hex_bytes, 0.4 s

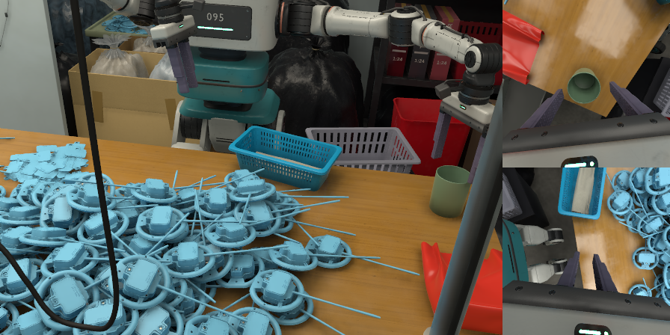R -145 544 1306, 23 96 -12, -45 0 -90, 31. L 494 627 1078, -1 100 1, -43 -1 90, 108. Camera 749, 2 52 86, 100 -3 0

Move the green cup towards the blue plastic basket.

800801800800800801C208067EAA5B80080080127F
